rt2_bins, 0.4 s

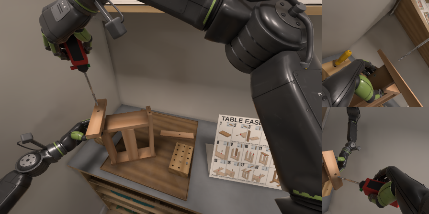R 528 128 538, 68 14 -72, -29 95 -10, 36, tips 16 21 124, 21 73 126, 4 71 125, -12 70 121, -28 68 109. L 515 139 253, 0 -100 0, -100 0 -1, 53, tips 15 -14 124, 21 -82 125, 4 -82 126, -12 -82 122, -27 -77 109. Base. Head -13 38. Camera 108 -17 639, 77 -18 -61, -22 -98 0

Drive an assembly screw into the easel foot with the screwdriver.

0 127 129 120 130 130 128 200 128 128 128 128 128 128 128 128 128 128 128 128 128 128 128 128 128 128 128 128 128 153 128 128 128 128 128 128 128 128 128 129 129 128 128 128 128 128 128 128 128 128
